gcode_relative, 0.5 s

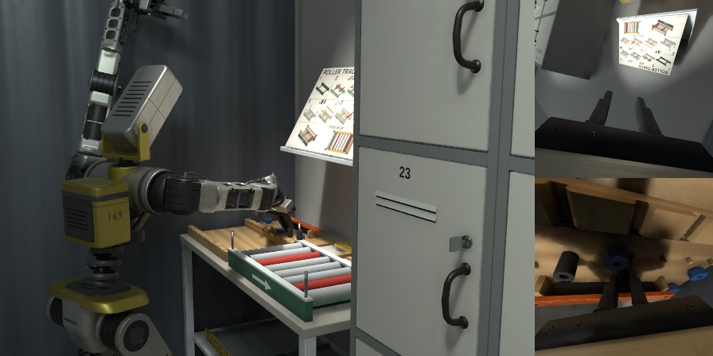R 692 -74 27, 52 -2 -85, 4 100 0, 19. L 312 43 757, 40 -87 -28, 88 45 -13, 41. Camera -979 -1347 551, 76 63 -16, 63 -77 -1

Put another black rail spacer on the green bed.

T1 G91 G1 X-26.2 Y-11.3 Z46.8 A0.1 B-0.1 C-23.6 S0.0
